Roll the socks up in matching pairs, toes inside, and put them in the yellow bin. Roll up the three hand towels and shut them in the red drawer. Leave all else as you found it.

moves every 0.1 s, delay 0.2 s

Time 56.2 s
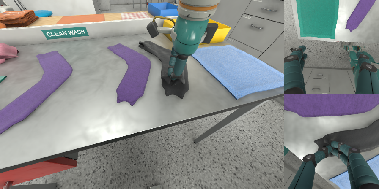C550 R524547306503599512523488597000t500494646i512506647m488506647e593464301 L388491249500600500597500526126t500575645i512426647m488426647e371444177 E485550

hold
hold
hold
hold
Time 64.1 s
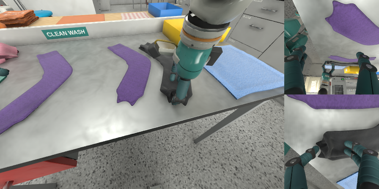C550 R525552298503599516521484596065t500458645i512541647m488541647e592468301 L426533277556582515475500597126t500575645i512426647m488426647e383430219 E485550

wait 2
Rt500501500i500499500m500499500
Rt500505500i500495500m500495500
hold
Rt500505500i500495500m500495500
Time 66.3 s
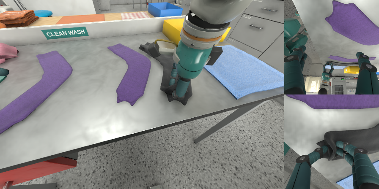C550 R525552298504599516521483596019t500482646i512518647m488518647e592468301 L426533277556582515475500597126t500575645i512426647m488426647e383430218 E485550

R501502500t500505500i500495500m500495500
R500502500t500505500i500495500m500495500
R500502500t500505500i500495500m500494500
R500502500t500506500i500495500m500494500
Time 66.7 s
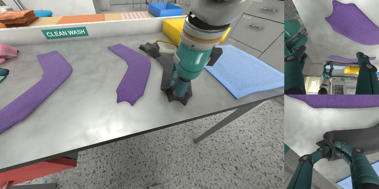C550 R526552298504599516521483596008t500488646i512513647m488513647e592469301 L426533277556582515475500597126t500575645i512426647m488426647e383430218 E485550

R500502500t500506500i500494500m500494500
R500502500t500506499i500494499m500493499
Rt500502499i500493499m500491498
Rt500501499i500492499m500496498
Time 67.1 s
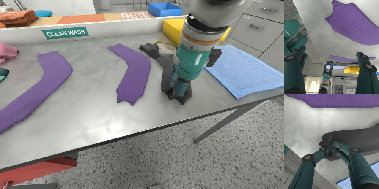C550 R525553298503599517521483596001t500492646i512509647m488510648e592469301 L426533277556582515475500597126t500575645i512426647m488426647e383430218 E485550

Rt500504498i500497498m500494497
Rt500511495i500493496m500490495
Rt500517492i500489494m500486494
Rt500519490i500486493m500484492
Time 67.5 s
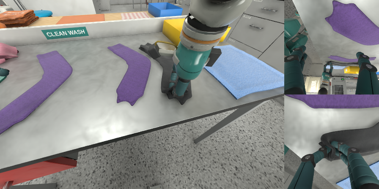C550 R525553299503599517521483596000t500491646i512507648m488509648e592469301 L426533277556582515475500597126t500575645i512426647m488426647e383430219 E485550

Rm500484493
Rt500518491
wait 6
R500501500499500500500t500516492i500488495m500486494
R500500500498501500500t500502497i500501498m500499498
R500499500497501501500t500483500i500518500m500516500
R500499500497501501500t500474500i500525500m500524499
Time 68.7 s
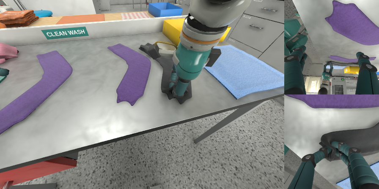C550 R525553299504599516522484596000t500493646i512507647m488509647e592469301 L426533277556582515475500597126t500575645i512426647m488426647e383430218 E485550

R501499501497501501500t500472500i500526500m500525499
R500498501t500483500i500515500m500515500
R500499500497501500500t500489500i500506500m500506500
R500499500497501500500t500496500
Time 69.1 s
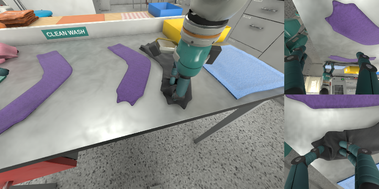C550 R526552299502599512523488597045t500468645i512530647m488531646e593468300 L426533277556582515475500597126t500575645i512426647m488426647e383430218 E485550

R500499500497500501500t500501500
R500499500497500501500t500503500
R500499500497501501500
R500499501
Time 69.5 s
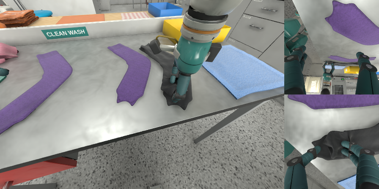C550 R525552298502600507524493597053t500463645i512533647m488534647e594468300 L426533277556582515475500597126t500575645i512426647m488426647e383430218 E485550

R501500503498500500500
R501500505498500500500
R501499507498500501500
R502499508498500501500
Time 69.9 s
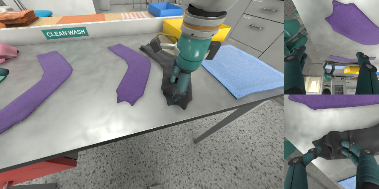C550 R526552299501600504525495597051t500465645i512533647m488534647e595467300 L426533277556582515475500597126t500575645i512426647m488426647e382430218 E485550

R502500509498500501500
R502500509498500500500
R501500506
R500500502499500500500
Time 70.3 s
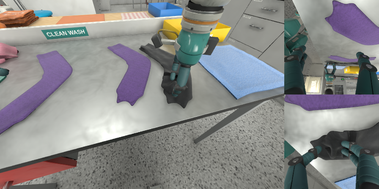C550 R526551302500600501525499597051t500465645i512533647m488534647e596467299 L426533277556582515475500597126t500575645i512426647m488426647e383430218 E485550

hold
hold
hold
R500502500
R500504500
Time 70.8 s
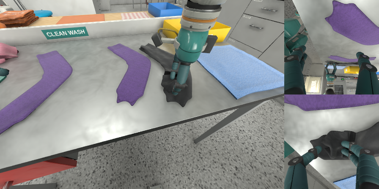C550 R526551304500600500525500597051t500465645i512533647m488534647e596467299 L426533277556582515475500597126t500575645i512426647m488426647e383430218 E485550

R500504500
R500504500
R500504500m500499500
R500505500
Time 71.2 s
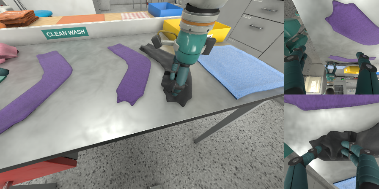C550 R526553304500600500525500597051t500465645i512533647m488534647e596467299 L426533277556582515475500597126t500575645i512426647m488426647e383430218 E485550

R500506499
R500500499
hold
hold
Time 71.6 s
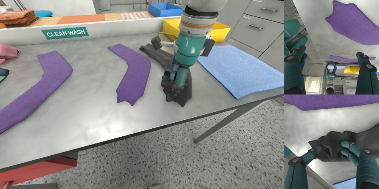C550 R526553304500600501525499597050t500465645i512533646m488533646e596468300 L426533277556582515475500597126t500575645i512426647m488426647e383430219 E485550

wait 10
R500502500
Rm500500501
R500503499
hold
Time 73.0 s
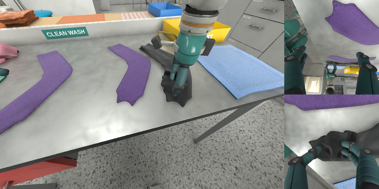C550 R526553304500600500525500597050t500465645i512533646m488533646e596468299 L426533277556582515475500597126t500575645i512426647m488426647e383430218 E485550

Rm500501500
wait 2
Rt500505500i500495500m500495500
hold
Rt500505500
Rt500505500i500495500m500495500
